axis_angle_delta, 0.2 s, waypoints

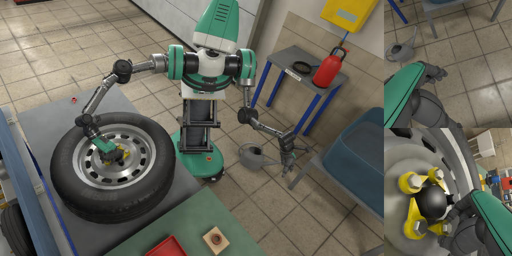R 576 -518 185, 40 -8 -91, 24 97 1, 12, tips 13 26 124, 15 61 125, 7 45 62, -10 43 55, -22 42 51. L 615 373 132, 56 -10 -82, 55 -70 46, 96, tips 15 12 123, 21 -106 124, 4 -106 125, -13 -107 122, -28 -104 102. Base. Camera 1251 -294 1185, -66 14 -74, 8 99 11

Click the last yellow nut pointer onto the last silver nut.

right position: 0.1 -0.1 -0.1; rotation: -0.07 0.94 0.35 1.2; gripper: 0.0; thumb: 0.6 4.0 -1.8; index: 0.8 -3.7 -2.1; middle: 0.0 0.0 0.0; ring: -0.1 0.1 0.0; little: 0.0 0.0 0.0
left position: 0.3 -0.2 0.0; rotation: 0.54 0.84 -0.01 0.2
base: 0.0 0.0 0.0
